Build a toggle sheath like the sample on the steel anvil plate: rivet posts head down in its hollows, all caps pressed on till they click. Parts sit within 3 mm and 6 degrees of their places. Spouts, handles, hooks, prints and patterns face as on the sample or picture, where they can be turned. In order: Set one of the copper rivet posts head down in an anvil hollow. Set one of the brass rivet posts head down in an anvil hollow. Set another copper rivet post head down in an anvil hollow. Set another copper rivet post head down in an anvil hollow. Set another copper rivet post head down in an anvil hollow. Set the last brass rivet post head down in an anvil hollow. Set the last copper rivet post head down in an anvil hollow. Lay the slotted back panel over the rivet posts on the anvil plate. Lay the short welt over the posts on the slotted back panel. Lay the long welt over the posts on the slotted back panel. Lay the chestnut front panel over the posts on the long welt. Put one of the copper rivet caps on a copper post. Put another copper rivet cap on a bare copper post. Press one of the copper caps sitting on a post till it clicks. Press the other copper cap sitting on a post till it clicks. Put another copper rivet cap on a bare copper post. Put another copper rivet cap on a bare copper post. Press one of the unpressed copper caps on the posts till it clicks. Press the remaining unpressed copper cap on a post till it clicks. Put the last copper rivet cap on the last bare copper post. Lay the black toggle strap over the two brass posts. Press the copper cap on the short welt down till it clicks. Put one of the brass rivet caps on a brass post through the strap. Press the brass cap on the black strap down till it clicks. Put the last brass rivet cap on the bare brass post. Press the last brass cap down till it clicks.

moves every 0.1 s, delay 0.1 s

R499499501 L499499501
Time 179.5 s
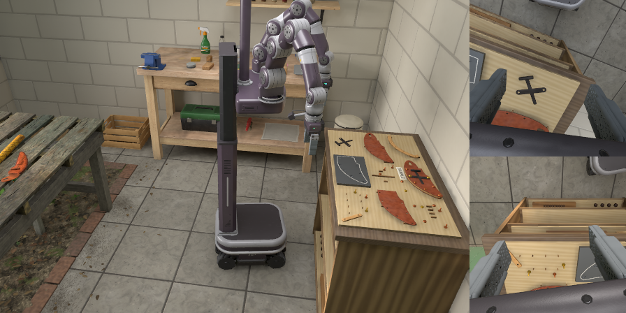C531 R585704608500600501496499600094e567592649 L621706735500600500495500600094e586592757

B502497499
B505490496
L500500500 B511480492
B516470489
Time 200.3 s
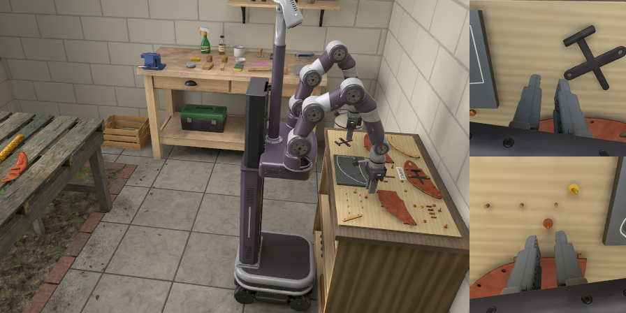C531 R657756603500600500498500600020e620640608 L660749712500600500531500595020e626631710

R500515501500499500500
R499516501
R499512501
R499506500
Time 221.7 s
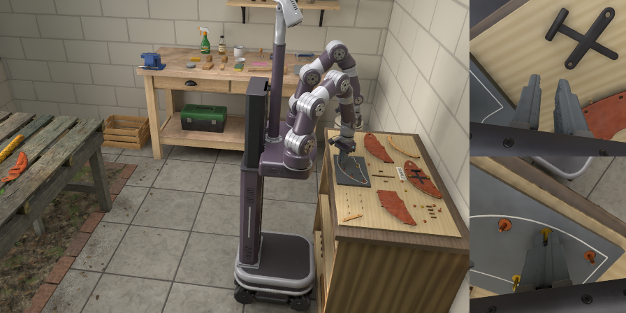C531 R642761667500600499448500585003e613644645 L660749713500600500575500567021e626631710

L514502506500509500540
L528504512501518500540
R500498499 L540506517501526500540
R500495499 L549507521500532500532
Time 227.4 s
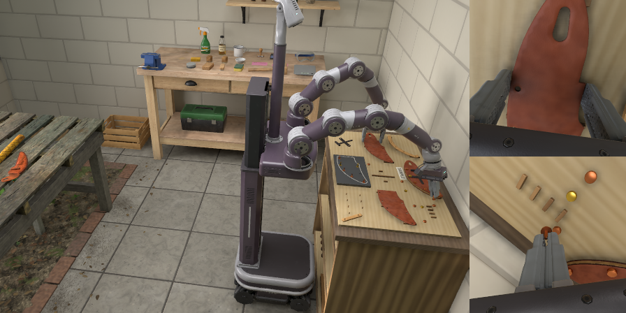C531 R722752589522595476440533573004e646665610 L698763730500600501599500486085e652654720

R455500542507506505500
R454500542507506505500
R454500541507506504500
R454500542507507504500
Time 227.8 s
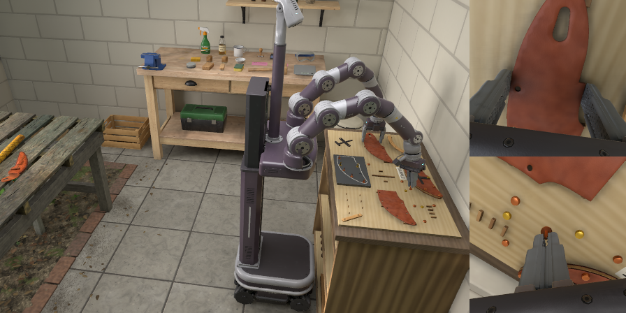C531 R702752609515597484447522582004e637654617 L698763730500600500599500486085e652654720

R455500542507507505500
R455500542507507505500
R455500542507506505500
R455499542506506505500
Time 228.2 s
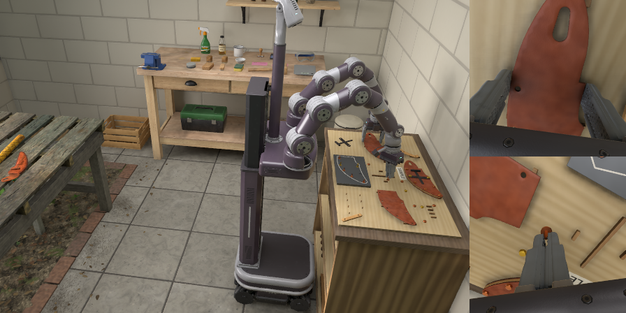C531 R683752627509599491454512588004e628646624 L698763730500600500599500486085e652654720

R458502538506506505500
R463505533505505505500
R473509524504504504500
R484512515503503502500
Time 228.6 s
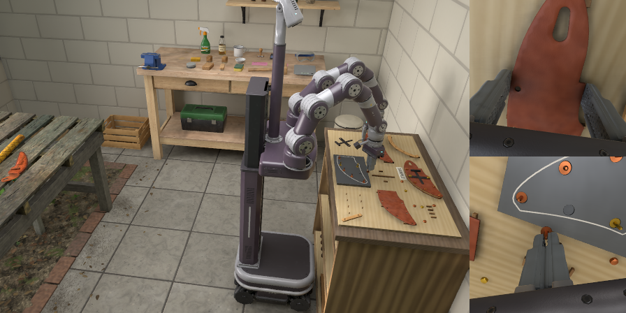C531 R667753641503600497461504592004e621642630 L697763730500600500599500486085e652654720

R492513507
R497510502
R499505500
hold
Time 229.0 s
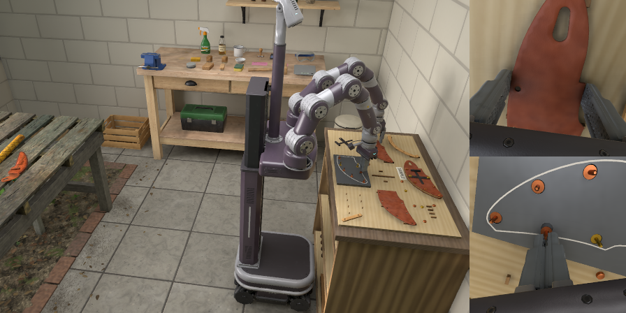C531 R662758647500600500464500593004e622644632 L698763730500600500599500486085e652654720

hold
hold
R499500499
R499502500
R499504500
